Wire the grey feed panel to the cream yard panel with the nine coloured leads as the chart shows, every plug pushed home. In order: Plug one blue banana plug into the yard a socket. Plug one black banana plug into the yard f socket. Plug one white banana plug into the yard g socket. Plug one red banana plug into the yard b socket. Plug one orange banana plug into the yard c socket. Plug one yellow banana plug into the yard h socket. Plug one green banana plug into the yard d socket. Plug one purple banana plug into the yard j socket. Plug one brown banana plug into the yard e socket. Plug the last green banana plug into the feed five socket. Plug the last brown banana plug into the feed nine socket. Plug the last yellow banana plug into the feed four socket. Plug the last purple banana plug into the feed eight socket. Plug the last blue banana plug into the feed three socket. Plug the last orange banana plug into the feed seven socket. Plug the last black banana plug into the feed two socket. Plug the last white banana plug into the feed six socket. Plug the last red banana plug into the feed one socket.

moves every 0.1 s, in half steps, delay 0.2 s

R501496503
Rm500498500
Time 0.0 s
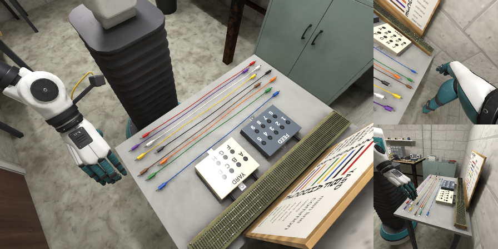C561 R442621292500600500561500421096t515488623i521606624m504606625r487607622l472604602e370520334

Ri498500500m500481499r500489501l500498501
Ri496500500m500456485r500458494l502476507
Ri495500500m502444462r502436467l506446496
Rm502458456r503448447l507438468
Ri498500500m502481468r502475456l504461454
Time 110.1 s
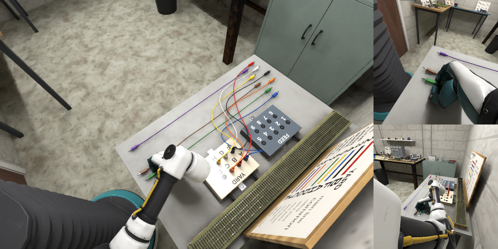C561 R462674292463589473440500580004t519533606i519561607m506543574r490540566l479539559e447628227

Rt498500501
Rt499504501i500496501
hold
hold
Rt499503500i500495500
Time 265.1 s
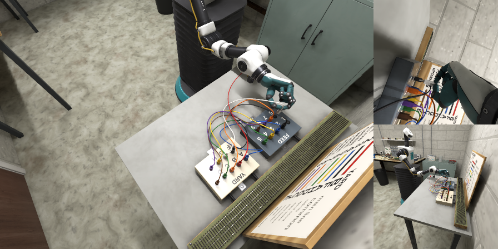C561 R579649341499527404599487496000t517538606i520553608m507545563r489543556l478542551e523664454

R501500503
hold
hold
hold
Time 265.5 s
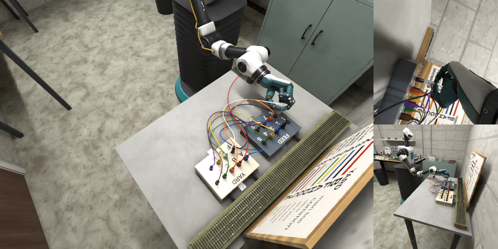C561 R579649341499527404599487496000t517538606i519553608m507545563r489543556l478542551e523664454

hold
hold
R500494504
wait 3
R501500503
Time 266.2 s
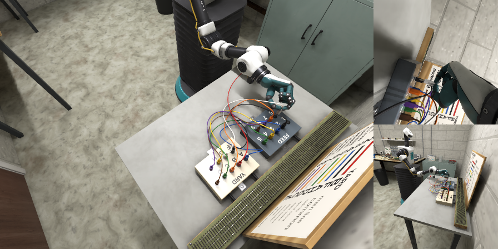C561 R579649341499528404599487496000t517538606i519553608m507545563r489543556l478542551e523664455

R501504503
R501508503
R499510502
R499510502
R499508502
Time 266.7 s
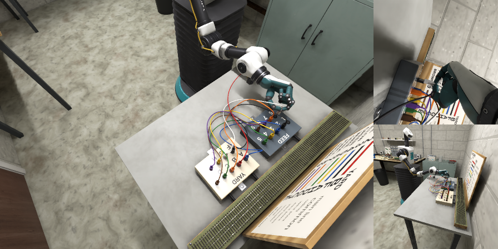C561 R579651341499528404599487496000t517538606i519553608m507545563r489543556l478542551e523664455

R500504504
R500504504
R500504506
R497506507501498498500t502508496i501493496
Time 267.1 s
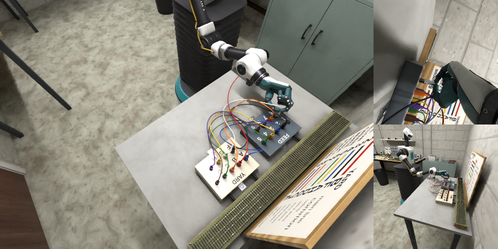C561 R579652341499527404599487496000t517538606i519553608m507545563r489543556l478542551e522664455

Rt502506497i501494497
Rt502508496i501493496
Rt502509495i501492495
Rt502510495i502491494
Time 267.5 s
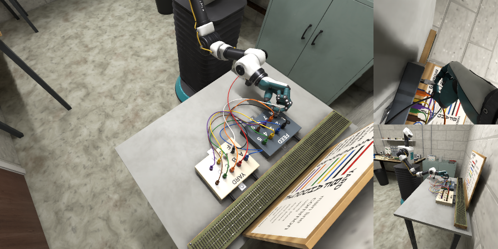C561 R578653342501527404599486497000t516538606i519553608m507545563r489543556l478542551e521665456

Rt502511494i502490494
R501502503t503513493i503488493
R501508503
R499514502
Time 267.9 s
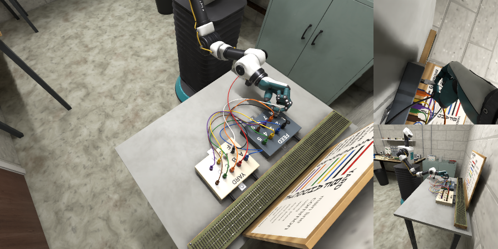C561 R578653342501527404599486497000t516538606i519553608m507545563r489543556l478542551e521665456

R499520502i503488492
R499520502
R499524502
R499526502
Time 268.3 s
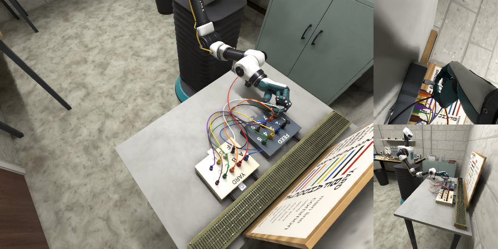C561 R578655342501527404599486497000t516538606i519552608m507545563r489543556l478542551e521665456

R499528502
R499526502
hold
hold
